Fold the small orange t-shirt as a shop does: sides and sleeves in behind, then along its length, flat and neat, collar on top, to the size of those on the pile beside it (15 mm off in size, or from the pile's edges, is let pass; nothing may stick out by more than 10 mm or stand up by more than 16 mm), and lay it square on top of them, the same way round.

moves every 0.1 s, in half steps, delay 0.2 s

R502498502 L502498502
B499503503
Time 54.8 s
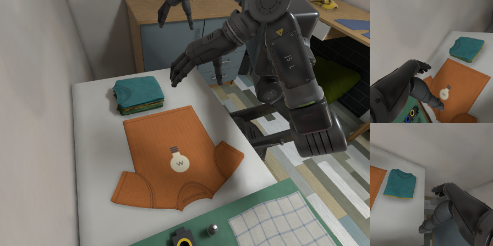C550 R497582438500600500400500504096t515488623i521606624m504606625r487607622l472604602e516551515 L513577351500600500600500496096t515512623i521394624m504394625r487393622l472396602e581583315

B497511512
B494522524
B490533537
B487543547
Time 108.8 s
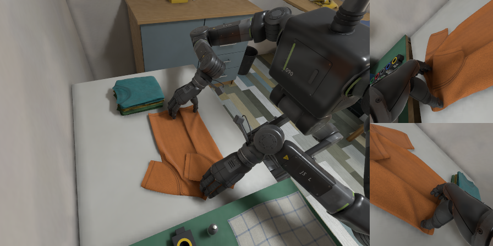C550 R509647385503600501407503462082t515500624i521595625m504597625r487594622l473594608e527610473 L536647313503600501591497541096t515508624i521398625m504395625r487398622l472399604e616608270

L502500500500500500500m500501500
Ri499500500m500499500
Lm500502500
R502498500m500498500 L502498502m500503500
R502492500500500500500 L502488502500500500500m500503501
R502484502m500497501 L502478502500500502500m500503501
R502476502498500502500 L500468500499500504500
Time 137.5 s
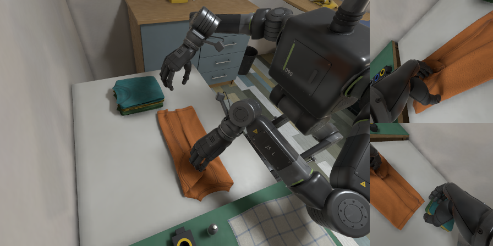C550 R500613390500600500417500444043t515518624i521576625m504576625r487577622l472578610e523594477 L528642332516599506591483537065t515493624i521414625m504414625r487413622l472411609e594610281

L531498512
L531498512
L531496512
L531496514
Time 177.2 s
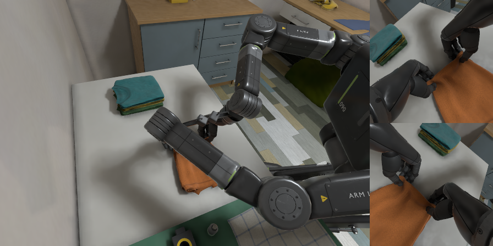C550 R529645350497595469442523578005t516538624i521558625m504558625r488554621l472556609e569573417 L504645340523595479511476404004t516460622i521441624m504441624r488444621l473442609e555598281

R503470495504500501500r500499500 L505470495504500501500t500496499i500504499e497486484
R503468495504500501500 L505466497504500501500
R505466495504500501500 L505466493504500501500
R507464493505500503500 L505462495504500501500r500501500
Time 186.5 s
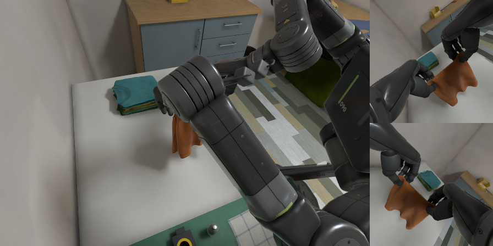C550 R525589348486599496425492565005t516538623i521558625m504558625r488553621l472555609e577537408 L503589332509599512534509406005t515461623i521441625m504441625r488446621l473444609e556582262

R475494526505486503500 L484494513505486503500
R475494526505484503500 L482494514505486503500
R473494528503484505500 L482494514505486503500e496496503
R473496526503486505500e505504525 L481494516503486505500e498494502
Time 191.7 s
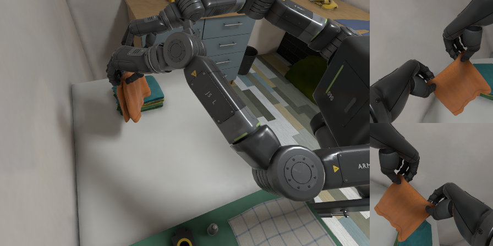C550 R464586388462591488411460479004t518539624i521558625m504557625r488552621l472554609e570556443 L463586359463591516587540471005t514461623i521441625m504441625r488446621l473444609e553580290

B521438534
B523433537
B524431539
B524430540
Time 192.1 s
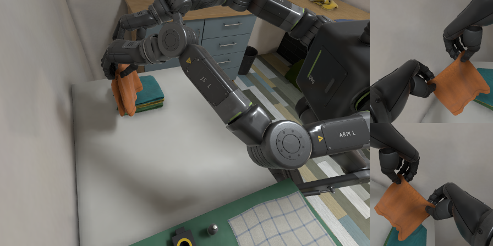C550 R456586394463591484413460471004t518539624i521558625m504557625r488552621l472554609e557556459 L457586366461591512589541479005t514461623i521441625m504441625r488446621l473444609e553580304

B524429540
B524429539
B524430539
B523433537
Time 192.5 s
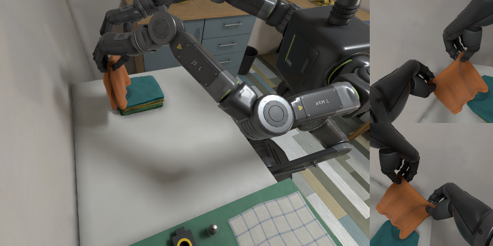C550 R444586401465591480417460461004t518539624i521558625m504557625r488552621l472554609e538556477 L449586373460591508591540489005t514461623i521441625m504441625r488446621l473444609e551580323

B522437535
B520440533
B518445531
B516451528
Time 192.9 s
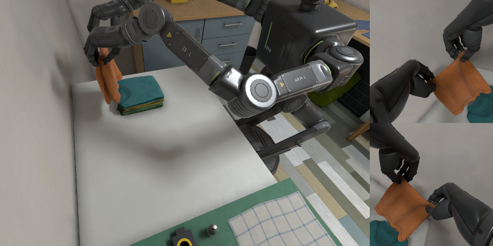C550 R433586408467591476422460453004t518539624i521558625m504557625r488552621l472554609e518556492 L440586380460591503591540499005t514461623i521441625m504441625r488446621l473444609e548580340

B514458523
B511465519
B509472516
B506481511
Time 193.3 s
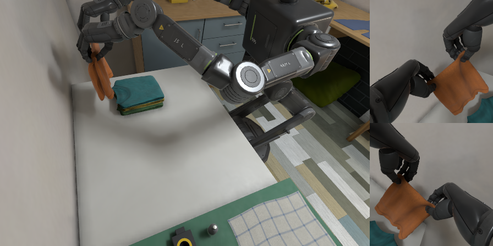C550 R425586411469591474425460447004t518539624i521558625m504557625r488552621l472554609e502556502 L434586384459591500591540506005t514461623i521441625m504441625r488446621l473444609e544580353

B503490506
hold
hold
hold
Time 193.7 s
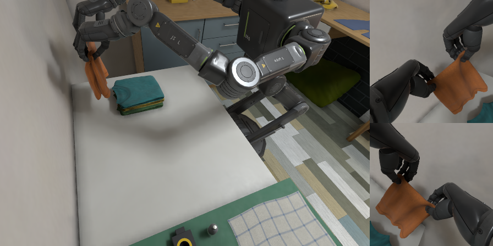C550 R422586412470591473427460445004t518539624i521558625m504557625r488552621l472554609e495556506 L432586385460591499591540508005t514461623i521441625m504441625r488446621l473444609e542580358

hold
hold
R502498502
hold
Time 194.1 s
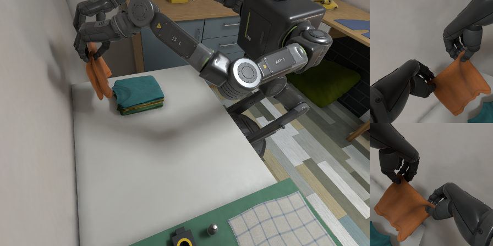C550 R422586411470591473427460445004t518539624i521558625m504557625r488552621l472554609e495556506 L433586384459591499591540508005t514461623i521441625m504441625r488446621l473444609e542580358

hold
hold
hold
hold
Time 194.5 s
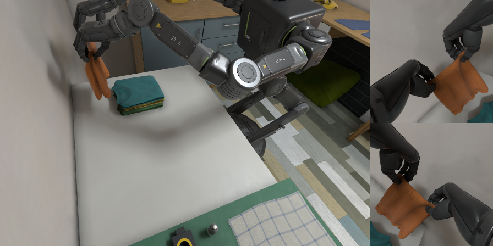C550 R422586411470591473427460445004t518539624i521558625m504557625r488552621l472554609e495556506 L432586384459591499591540508005t514461623i521441625m504441625r488446621l473444609e542580358

hold
hold
hold
hold
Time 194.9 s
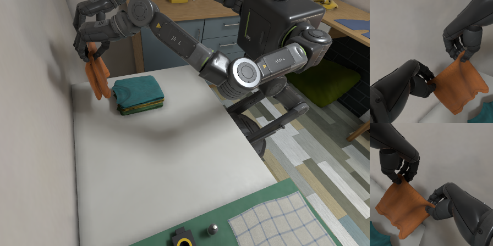C550 R422586411470591473427460445004t518539624i521558625m504557625r488552621l472554609e495556506 L432586384459591499591540508005t514461623i521441625m504441625r488446621l473444609e542580358

hold
hold
hold
hold
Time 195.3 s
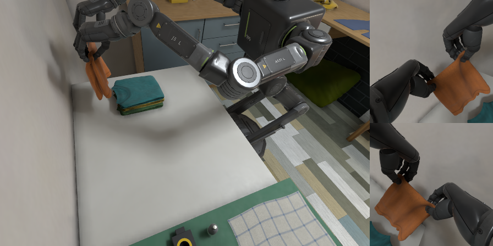C550 R422586411470591473427460445004t518539624i521558625m504557625r488552621l472554609e495556506 L432586384459591499591540508005t514461623i521441625m504441625r488446621l473444609e542580358

hold
hold
hold
hold
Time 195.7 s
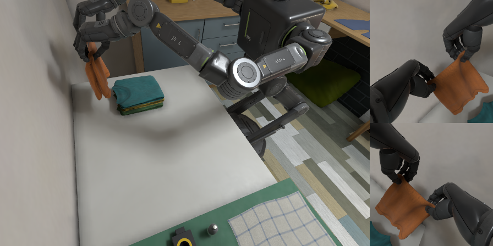C550 R422586411470591473427460445004t518539624i521558625m504557625r488552621l472554609e495556506 L432586384459591499591540508005t514461623i521441625m504441625r488446621l473444609e542580358

hold
hold
hold
hold
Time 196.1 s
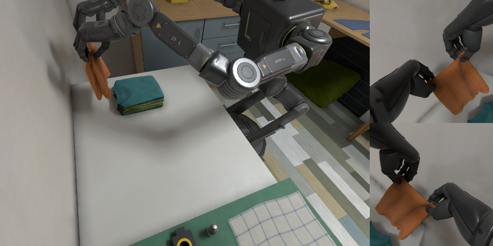C550 R422586411470591473427460445004t518539624i521558625m504557625r488552621l472554609e495556506 L432586384459591499591540508005t514461623i521441625m504441625r488446621l473444609e542580358

hold
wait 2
R497500496 L497500496
R492502491 L492504491
R489506488 L489506488
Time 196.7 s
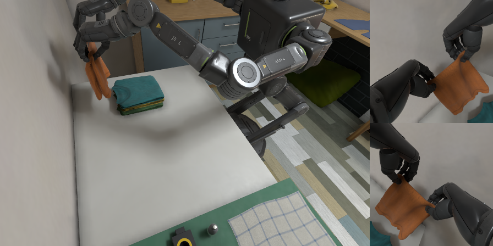C550 R422586411470591473427460445004t518539624i521558625m504557625r488552621l472554609e495556506 L432586384459591499591540508005t514461623i521441625m504441625r488446621l473444609e542580358

R487506488 L489506486
R490508490 L489506488
R490508490498500502500 L489508488
R490510490 L490510490498500502500
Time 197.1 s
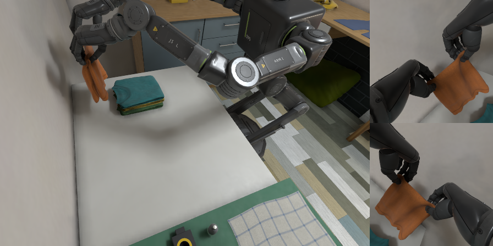C550 R419587409470592473427460445004t518539624i521558625m504557625r488552621l472554609e495558502 L430587382460592499591540508005t514461623i521441625m504441625r488446621l473444609e542580359

R492512491 L490512492
R494514493 L493514493
R497514495498500502500 L497516495500500502500
R499516496 L501516496
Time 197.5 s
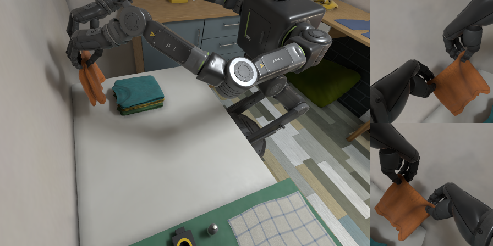C550 R417590407469591473427459445004t518539624i521558625m504557625r488552621l472554609e495560499 L427590380459591499591541508005t514461623i521441625m504441625r488446621l473444609e541581360

R504520499499500504500 L503520495498500502500
R506526499 L504524499499500504500
R504530501499500504500 L506530501499500504500
R504528501 L506526501499498504500
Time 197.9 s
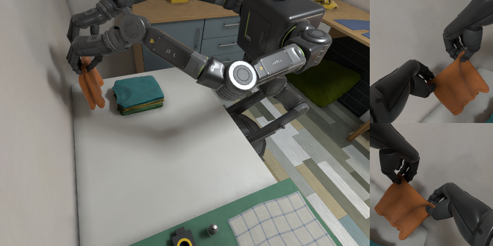C550 R417594406467590472428457445004t518539624i521558625m504557625r488552621l472554609e494562498 L427594379458591499590542508005t514461623i521441625m504441625r488446621l473444609e541584360

R507524503499500504500e499506504 L506524501498500502500
R509516504499500504500e499504506 L509516502499500504500
R513510505499500504500 L513512503497500505500
R520508508499500504500 L520508508497500505500
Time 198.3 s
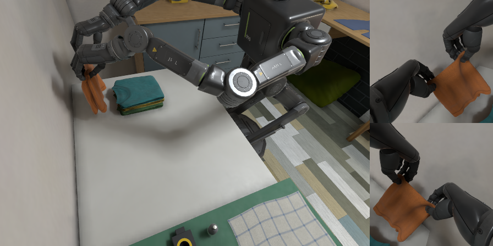C550 R417600406465589472429455446004t518539624i521558625m504557625r488552621l472554609e494565499 L427600379455590498589545508005t514461623i521441625m504441625r488446621l473444609e543588358

R527506511497500505500 L525506511499500504500
R531504514497500505500 L533504514499500504500
R538504515497500505500 L538502515497500507500
R541504518499500506500 L540502514e522516477
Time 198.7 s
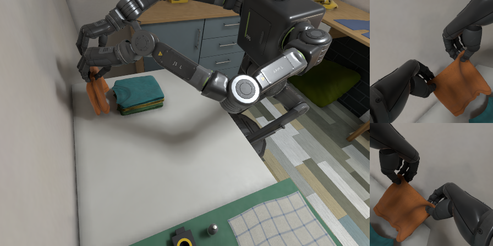C550 R421602407463588470430452446004t518539624i521558625m504557625r488552621l472554609e493565503 L431602380452588497588548507005t514461623i521441625m504441625r488446621l473444609e546592356

R541504518499500506500 L540504516499500504500e520516479
R538504517497500505500t498508498 L538506517499500504500m501503499e521516481
R538508515497500505500t498507498 L538510515497500505500
R533510514499500504500e501510522 L533508514497500505500
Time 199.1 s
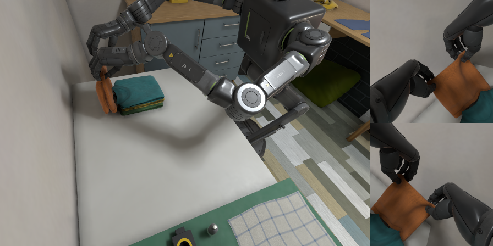C550 R428603410459586470433449447004t518539624i521558625m504557625r488552621l472554609e493568511 L438603383449586495586551507005t514461623i521441625m504441625r488446621l473444609e550595351

R531512512499500504500e502508520 L531512512497500505500
R531514514499500504500 L531514514499500504500
R531514514497500505500 L531514514499500504500
R531516514497498505500 L531516512499500504500
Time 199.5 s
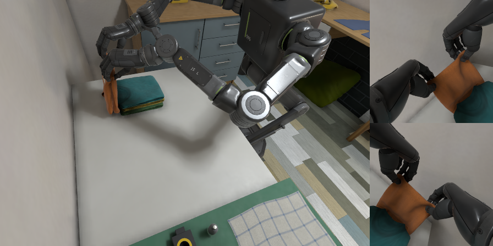C550 R434605412456584468434446448004t517539624i521559625m504557625r488552621l472554609e493570516 L445605386446584494584554506005t514461623i521441625m504441625r488446621l473444609e554600348

R529518512499498504500 L529516512497500505500
R529518512499500504500 L529518512497500505500
R531518510499500504500 L529518512499500504500
R531518512499500504500 L531518510499500504500
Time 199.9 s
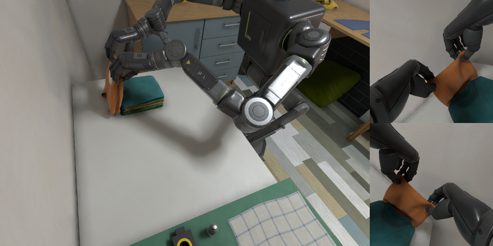C550 R440609415454582467436443448004t517539624i521559625m504557625r488552621l472554609e494574521 L450609388443582493582557505005t514461623i521441625m504441625r488446621l473444609e558604347

R529518512499500504500 L529516512499500504500
R529518512497500505500 L529518512499500504500
R527518511497500505500e502518512 L527518513499500504500
R527518511499500504500 L527518511497500505500
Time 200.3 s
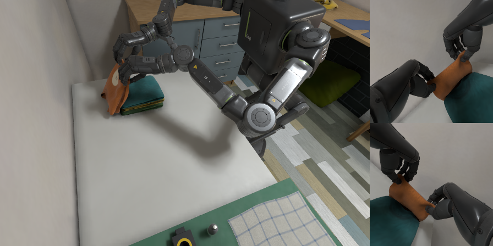C550 R446612417451580466438441449004t517539624i521558625m504557625r488552621l472554609e494579524 L456612391441580492580560505005t514461623i521441625m504441625r488446621l473444609e562609345

R527518511499500504500 L527518511
R527518511499500504500 L527518511499500504500e517514494
R525516511499500504500 L527518511499500504500
R525518511499500504500 L526518509499500504500
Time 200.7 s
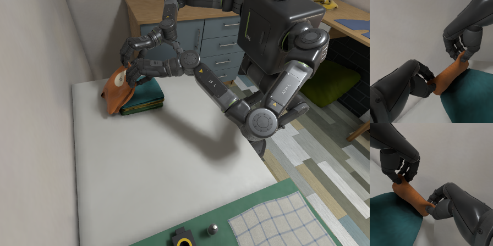C550 R450616419449578465440438450004t517539624i521558625m504557625r488552621l472554609e495582527 L461616392439579491579562504005t514461623i521441625m504441625r488446621l473444609e565613345

R525518511499500504500 L524516509499500504500
R524518509499500504500 L524516509
R524516509 L522516510498500502500
R524516509498500502500 L524516509496500503500
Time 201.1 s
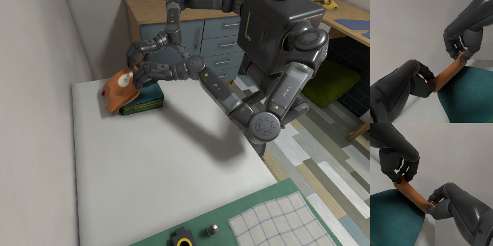C550 R455620421446576464442436450004t517539624i521559625m504557625r488552621l472554609e496587529 L465620394436576490577564503005t514461623i521441625m504441625r488446621l473444609e569616344

R522512510498500502500e504510507 L522514510497500505500
R522512510499500504500e503510505 L522512510
R520512508e503510505 L522514510
R522514508498500502500e505514505 L520514508498500502500
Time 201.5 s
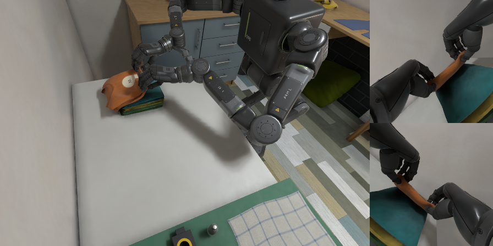C550 R459623423445575464443434451004t517539624i521559625m504557625r488552621l472554609e497590531 L469623396434575489575566502005t514461623i521441625m504441625r488446621l473444609e572620344

R520512508498500502500 L520512508
R520512508 L520510508499500504500
R518510507498500502500 L520510506
R518510507498500502500 L518510507
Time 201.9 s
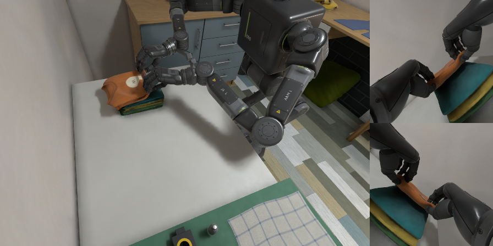C550 R463626424443574463444433452004t517539624i521558625m504557625r488552621l472554609e498592532 L473626398434574489574567502005t514461623i521441625m504441625r488446621l473444609e575622345

R518510507 L516508507498500502500
R516508507500500502500 L516510507
R516508507500500502500 L515508505
R514506507 L513506505500500502500
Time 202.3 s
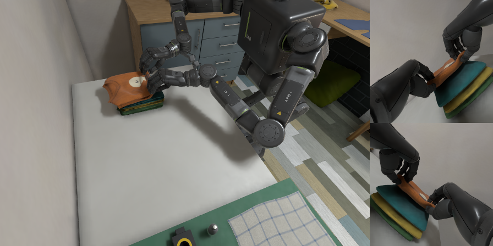C550 R466629425443573463445432452004t517539624i521558625m504557625r488552621l472554609e499595533 L476629399432573488573568501005t514461623i521441625m504441625r488446621l473444609e578625345

R511506506498500502500 L513506505
R509504502
hold
hold
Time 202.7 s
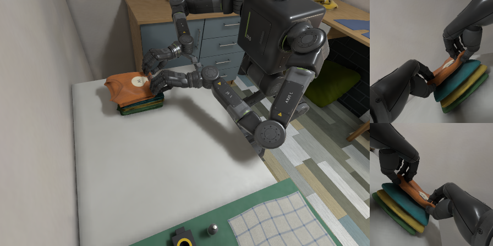C550 R468630426441572462446431452004t517539624i521559625m504557625r488552621l472554609e499597534 L479630400431572488572569501005t515461623i521441625m504441625r488446621l473444609e580626345

hold
R502498502 L504500501
R505498503
R507500505 L507500503
R509500504 L509500502498502502500
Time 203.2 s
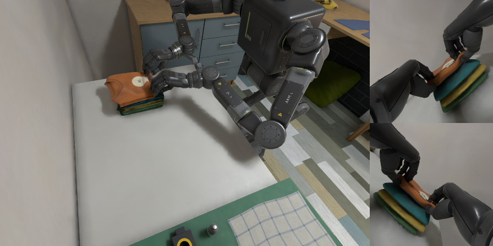C550 R469631426441572462446431452004t517539624i521559625m504557625r488552621l472554609e500597534 L479631400431572488572569501005t515461623i521441625m504441625r488446621l473444609e580627345

R509502504500500502500 L511502504
R511502504500502502500 L511504504
R511502504 L509502504
R511502502e500500498 L509502502
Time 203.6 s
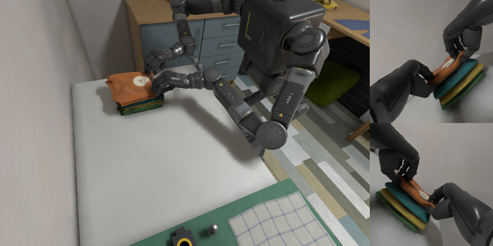C550 R470631427441571462446430452004t517539624i521559625m504557625r488552621l472554609e500598534 L480631400431571489572570500005t515461623i521441625m504441625r488446621l473444609e581627345

R511502504e500500498 L509502502
R511502504498500502500e500502500 L511502504500502500500e503498495
R511504504 L509502504e503498495
R509504502t499507497i499493498 L509502502i500505498e504498497
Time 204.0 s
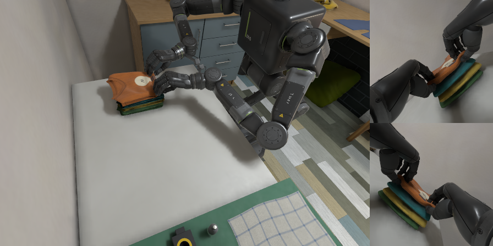C550 R472632428440571463446430453004t517539624i521559625m504557625r488552621l472554609e500599534 L482632401430571489571570500005t515461623i521441625m504441625r488446621l473444609e582628345

R507502503t499509497i499492498m501496499 L507502503500500502500i500505499e504502499
R507502503t499511496i499491497m501496498 L507502503t501494498e504502499
R505502503500502500500t500513495i500490497m500495498 Lt501492498i499506498e502502500
Rt500515494i500489496 Lt502490497i499508498m500504499
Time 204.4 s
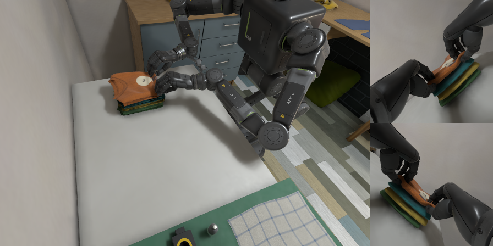C550 R473632428440570462447429453004t517540623i521559626m504557626r488552621l472554609e500599534 L483632401430570489571571500005t515461623i521440625m504441625r488446621l473444609e583628345

Rt500517493i500488495m500494497 Lt502488496i499509497m500505498
Lt502486495i500510497m500506498r500501500
Ri499488496 Lt502484494i500511496l500501500
Rm501494498 Lm500507498
R502500500502498500500 L502500500i499512496
R502500498 L504500499t502484494m500507497
Rr500499500 Lr500501500l500501500
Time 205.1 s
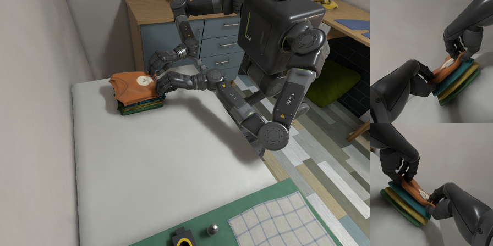C550 R474633428439570463446429454003t518540623i521559626m504557625r488552621l472554609e500600534 L483632401430570489571571500004t515459623i521441626m504441626r488447621l472445609e583628345

R504500497500498500500 L504500497500498498500
R504500497 L504500497
R502500498 L504498497500498500500m501507497
L504500499
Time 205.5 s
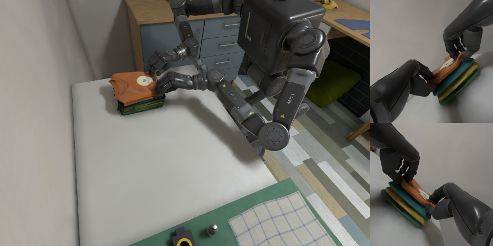C550 R474633428440570462447429453003t518540623i521559626m504557626r488551621l472554609e500600534 L484633401430570489571571500004t515459623i521440626m504441626r488448621l472446609e584628345

hold
hold
hold
hold
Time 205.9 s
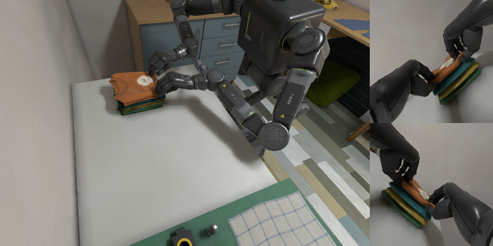C550 R474633428440570462447429453003t518540623i521559626m504557626r488551621l472554609e500600534 L484633401430570488571571501004t515459623i521440626m504441626r488448621l472446609e584628345

R504498499t499515494i499489496m500495497r500501500 L504498499t502486494i499511496l500499500
R504498501t499507498i499493498m500498499r500504500l500503500 L506496501500500498500t501494498i500507498m500504499r500496501l500496500
R506496501502500498500t498494500i500502499m500505499r500508500l500508500 L506496501t501507500i500498499m500497499r500491500l498490500
R507496503t498494501i500501500m500503500r500508500l500506500 L507496503t500506501i500500499m500499500r500492500l500494500
R507496503t497487501i500506500m500508500r500511500l500509500 L507496503502500498500t500512501i500494500m500493500r500491500l500491500
R505496503500500498500t498490501i500503500m500503500r500505500l501505500 L507496503t500510501i500497500m499496500r500496500l501496500
R505496503t498485501i500507500m500506500r500507500l500509500 L504496501t500515501i500493500m499493499r500493500l501493500
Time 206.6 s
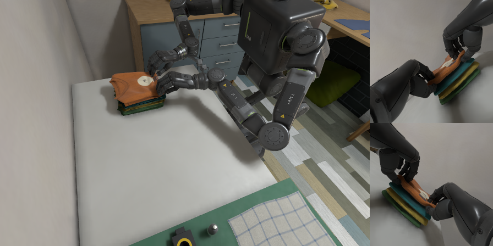C550 R475632428441571463446430453008t517538623i521561625m504560625r488558621l472560609e500599534 L485632401430571488571570500009t515463623i521439625m504439625r488441621l471438609e584628344

R505496503502500498500t498488501i500502500m500501500r500502500l500503500 L504498501500500498500t500512501i500499500m500499500r500498500l501498500
R507498503t499485501i500504500m500505500r500505500l500506500 L507498503t500516501i500496500m500496500r500495500l500495500
R506496501t500496500m500503500r500503500l500503500 L507498503t500515501l500496500
R506494501500500498500t501500500i500504500m500505500r500505500l500505500 L507498503502500498500t500517501i500496500m500496500r500495500l500495500
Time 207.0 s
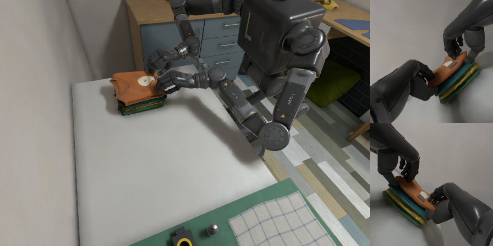C550 R476632428441572463445431452026t514526624i521567626m504566625r488566621l472568609e500599535 L486632402431572489572569501022t515470623i521433625m504433625r488434621l473432609e584628344

R506494501i500504500r500504500 L506500501t500516501i500497500m500497500r500496500l500496500
R506494501502500498500m500503500l500503500 L506498501502500498500t500515501i500497500m500497500
R507498503t501499500i500503500m500503500r500503500l500503500 L506500501t499512501i500497500m500497500r500498500l500497500
R505496503 L506500501500500498500
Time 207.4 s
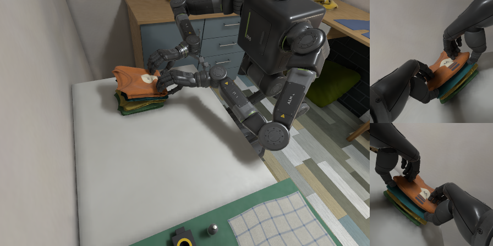C550 R476631429442573463445432452034t514521624i521571626m504571625r488571621l472573609e500599535 L487631402432573489573568501035t516480623i521430625m504430625r488429621l473427609e583627344

R505496503502500498500t500499500i500501500r500501500 L506498501499500496500r500499500
R507492505503500495500 L509494502501500494500t499504501
R509486506504500491500t500499500 L511488502503498493500t500499500i500501500r500501500l500502500
R512482510506500489500 L515482503504498491500t500487499i500504499m500502499r500506500l500506500
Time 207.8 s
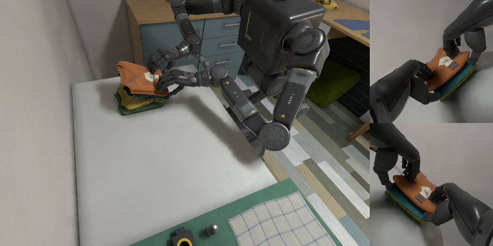C550 R477631429443574464444433452038t515521624i521573626m504573625r488574621l472576609e500598535 L488631402434574489575567501047t515489624i521427625m504427625r488427621l472424609e583627344

R515480511506500489500 L517480503503498487500t500493500i500499500m500499500r500499500l500499500
R515480511507500486500e495468505 L519478502503500485500t500494500i500498500m500499500
R513478512509502484500r500501500 L519478502503500485500
R510474510509502484500 L516472501505498483500
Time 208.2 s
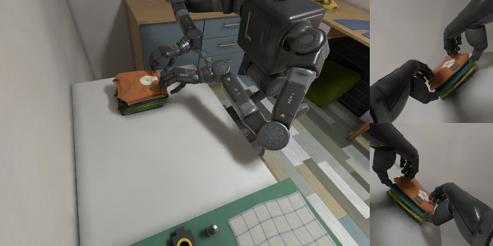C550 R480629431449579466439439449039t515520624i521573626m504574625r488574621l472576609e500595536 L490629403439579490579562504039t515482624i521429625m504428625r488430621l472427610e582626344

R508472511509502482500 L515472501506498480500
R504470511510500481500 L510470500506498478500
R504468511510502480500i500501500m500501500l500501500 L510470498506498478500
R504466509510502480500 L509466496508496478500e465468499
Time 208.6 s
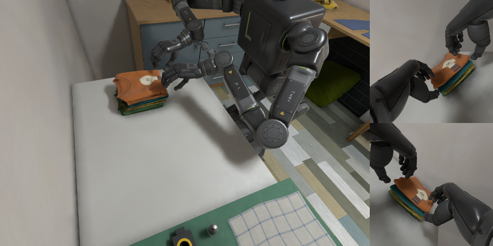C550 R482625433457586471432449447039t515520624i521573626m504574625r488575621l472576609e499588537 L494624403449586492585552506039t515481624i521426625m504426625r488426621l472423609e578622343

R502464510510502478500 L509464496508496478500
R500464510510502478500 L507464494508496478500
R502464512510502478500t500499500e500454502 L507464496508496478500t500501500i500499500m500499500r500499500l500499500
R502464510510504478500 L507464494510496478500
